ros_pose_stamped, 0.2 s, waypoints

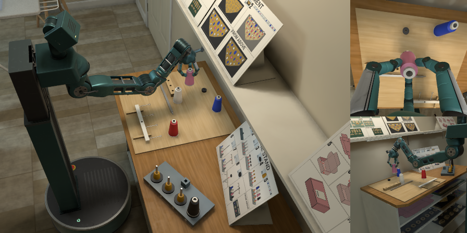R 661 113 185, 19 -4 -98, -40 -91 -4, 33, tips 0 -25 152, 22 12 151, -22 12 152. Base. Camera 119 -1258 1440, 22 64 -74, 96 -29 4
pose: {position: {x: 0.6613, y: 0.1129, z: 0.1846}, orientation: {x: 0.973, y: -0.208, z: 0.100, w: 0.001}}
gripper: {position: 0.0331}
thumb: {thumb_x: 0.0000, thumb_y: -0.0246, thumb_z: 0.1516}
index: {index_x: 0.0216, index_y: 0.0125, index_z: 0.1513}
middle: {middle_x: -0.0216, middle_y: 0.0125, middle_z: 0.1521}
base: {forward: 0.0000, left: 0.0000, turn_left: 0.000}

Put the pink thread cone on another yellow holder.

pose: {position: {x: 0.6550, y: 0.0550, z: 0.1855}, orientation: {x: 0.954, y: -0.283, z: 0.099, w: 0.015}}
gripper: {position: 0.0182}
thumb: {thumb_x: 0.0000, thumb_y: -0.0123, thumb_z: 0.1467}
index: {index_x: 0.0049, index_y: 0.0036, index_z: 0.1435}
middle: {middle_x: -0.0029, middle_y: 0.0017, middle_z: 0.1431}
